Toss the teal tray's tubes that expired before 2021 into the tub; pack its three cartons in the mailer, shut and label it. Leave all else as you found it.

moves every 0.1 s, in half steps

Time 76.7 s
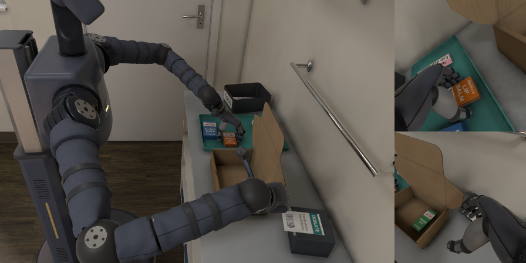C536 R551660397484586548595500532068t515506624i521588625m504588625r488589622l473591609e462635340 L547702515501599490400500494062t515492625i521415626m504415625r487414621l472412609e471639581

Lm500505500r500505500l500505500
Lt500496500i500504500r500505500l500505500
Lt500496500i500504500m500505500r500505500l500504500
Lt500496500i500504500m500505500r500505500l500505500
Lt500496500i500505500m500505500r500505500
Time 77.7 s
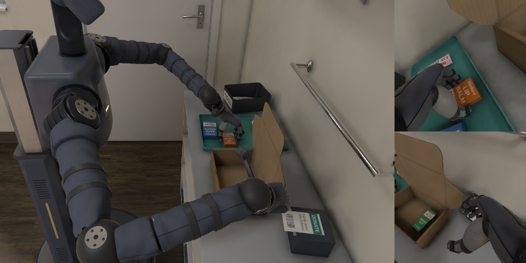C536 R551661397484586548595500532068t515506624i521588625m504588625r488589622l473591609e462635340 L547702515501599490400500494049t515487625i521424626m504423625r487423622l472427609e471639581

Lm500505500l500499500
Lm500505500l500498500
Lm500505500
Lt500497500i500502500m500501500
Lt500489499i500506499m500503499r500501500
Lt501481497i500510498m500505498r500502500l501501500
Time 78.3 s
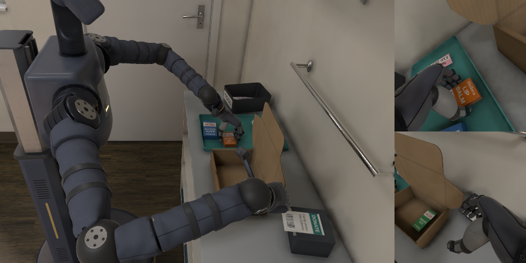C536 R551661397484586548595500532068t515506624i521588625m504588625r488589622l473591609e462635340 L547702515501599490400500494046t515486625i521425626m504425626r487423622l472426609e471639581

Lt501476495i500513497m500507498r500503500
Lt501478496
Lt501478496i499514497m500509498r500503499l500501500
hold
hold
L500480500
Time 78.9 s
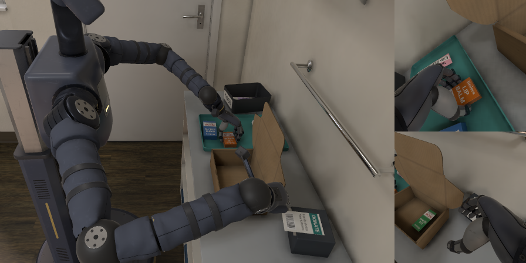C536 R551661397484586548595500532068t515506624i521588625m504588625r488589622l473591609e462635340 L547702515500599490400500494044t516484624i520425625m504426625r487426621l472426609e471639581

L498458501
L501448502
L500454500
L500472500
hold
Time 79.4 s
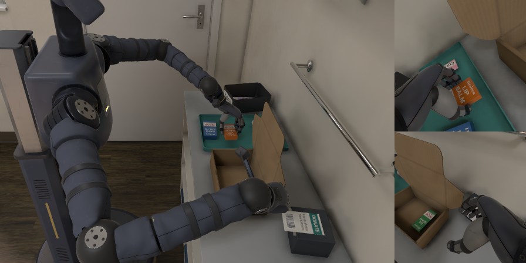C536 R551660397484586548595500532068t515506624i521588625m504588625r488589622l473591609e462635340 L547692516500599490400500493044t516484624i520425625m504426625r487426621l473427609e471635582

L502498499
hold
hold
hold
L498478489
L495456473
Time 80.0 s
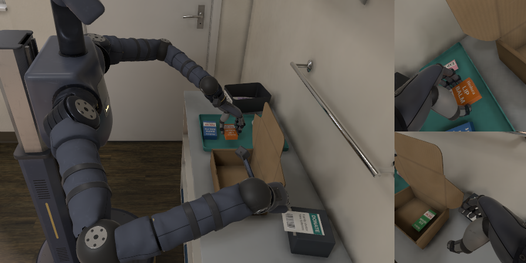C536 R551661397484586548595500532068t515506624i521588625m504588625r488589622l473591609e462635340 L547690515500599490400500493044t516484624i520425625m504426625r487426621l473427609e471634582

L491450440e531478474
L488456409500498500500e546484453
L490464390e557490429
L495470383e556494420
L500478382e554494409
